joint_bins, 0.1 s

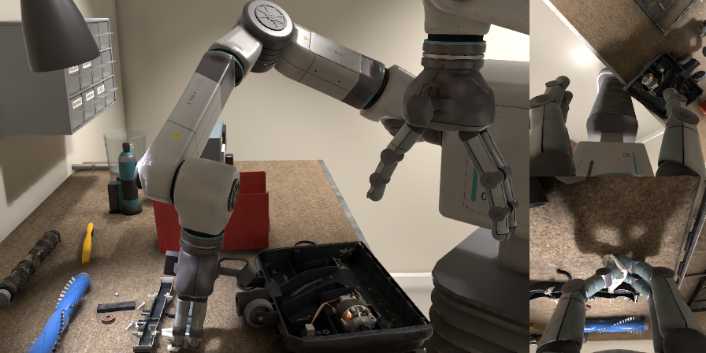R joints -45 142 29 88 -67 56 164, 608 -317 24, 13 -12 -99, 69 72 0, 0, tips 0 -4 141, 12 7 144, -12 7 144. L joints 116 17 -80 79 -76 107 -24, 490 -13 281, 0 0 -100, 0 -100 0, 126, tips 0 75 145, 12 -74 147, -12 -74 147. Torso joints 234. Camera 1005 203 486, -70 -64 -31, -68 74 0

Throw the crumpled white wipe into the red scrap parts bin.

134 125 131 130 128 135 127 0 128 128 128 128 128 128 128 128 128 128 128 128 128 128 128 128 255 128 128 128 128 128 128 128 128 128 128
